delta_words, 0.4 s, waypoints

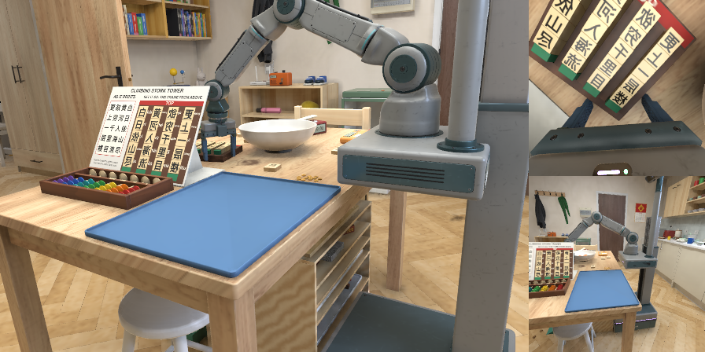R -170 312 1352, -4 99 9, 91 0 41, 89. Base. Camera 334, -1 28 96, 100 5 0

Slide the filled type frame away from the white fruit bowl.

R left 18 away 39 tipaway 2 cw 1 tipleft 1 close 1 B500500500
